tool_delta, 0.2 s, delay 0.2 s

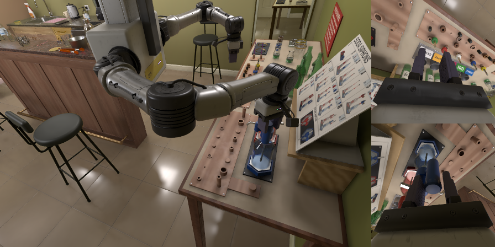R 231 465 507, 0 100 0, -94 0 -35, 36. L 212 468 1072, 0 100 0, 8 0 100, 29. Base. Camera 751, -7 65 76, 99 10 0

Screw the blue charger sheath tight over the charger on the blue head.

R500500494500500502506 L500500500 B500500500
